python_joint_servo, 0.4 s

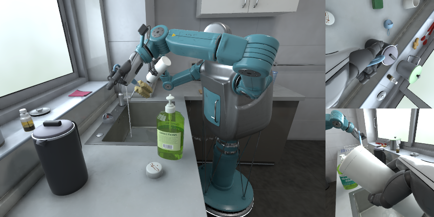R joints 62 37 -6 125 93 -88 51, 433 -126 510, -23 71 -67, 89 44 16, 39, tips 16 21 123, 20 76 125, 4 73 124. L joints 143 45 -112 92 74 -60 -147, 705 272 597, 98 -19 1, -7 -31 95, 0, tips 65 -96 79, 23 -44 60, 5 -43 55. Torso joints 200. Base. Camera 624 828 695, -19 -90 -39, -98 22 -1
right.servo_j([1.087, 0.651, -0.109, 2.182, 1.620, -1.533, 0.897])
right.gripper.move(0.039)
right.move_thumb(0.016, 0.021, 0.123)
right.move_index(0.020, 0.076, 0.125)
right.move_middle(0.004, 0.073, 0.124)
left.servo_j([2.490, 0.783, -1.948, 1.609, 1.290, -1.045, -2.566])
left.gripper.move(0.000)
left.move_thumb(0.065, -0.096, 0.079)
left.move_index(0.023, -0.044, 0.060)
left.move_middle(0.005, -0.043, 0.055)
torso.move(0.200)
base.move(0.000, 0.000, 0.000)

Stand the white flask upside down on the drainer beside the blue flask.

right.servo_j([0.906, 0.777, 0.432, 2.313, 1.760, -1.550, 0.887])
right.gripper.move(0.024)
right.move_thumb(0.020, 0.057, 0.111)
right.move_index(0.020, 0.049, 0.118)
right.move_middle(0.004, 0.060, 0.119)
left.servo_j([2.490, 0.782, -1.948, 1.606, 1.294, -1.047, -2.568])
left.move_thumb(0.064, -0.096, 0.079)
left.move_index(0.024, -0.047, 0.055)
left.move_middle(0.006, -0.048, 0.051)
